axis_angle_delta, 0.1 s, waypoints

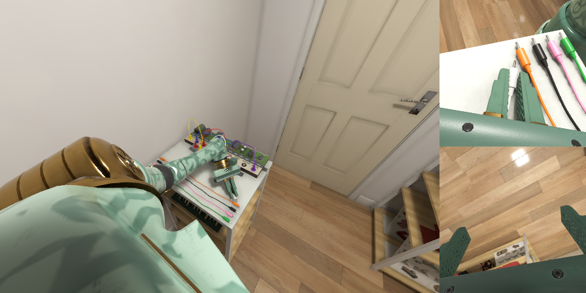R 294 -398 420, 0 0 -100, 0 100 0, 110. L 376 310 15, -20 -76 -62, -97 25 1, 11. Base. Head 50 42. Camera 94 64 621, 48 57 -67, 77 -64 0

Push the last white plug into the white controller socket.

right position: 0.0 0.0 0.0; rotation: -0.61 -0.79 0.10 0.1
left position: 0.6 0.8 2.0; rotation: 1.00 0.07 -0.01 0.5; gripper: 0.0
base: 0.0 0.0 0.0
head: -0.4 0.1
